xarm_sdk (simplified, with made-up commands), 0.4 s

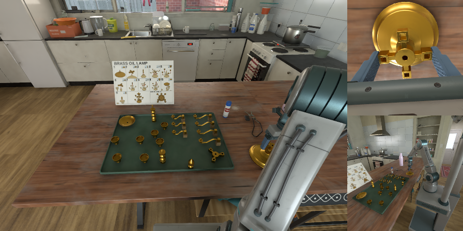R 451 -313 979, 0 0 -100, 11 -99 0, 83. Base. Camera 9 149 1543, 76 0 -65, -1 -100 0
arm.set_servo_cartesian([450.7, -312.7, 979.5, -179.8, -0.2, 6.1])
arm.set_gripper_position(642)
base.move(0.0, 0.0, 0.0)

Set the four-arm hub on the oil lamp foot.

arm.set_servo_cartesian([451.0, -312.9, 970.5, -179.8, -0.2, 6.1])
arm.set_gripper_position(564)
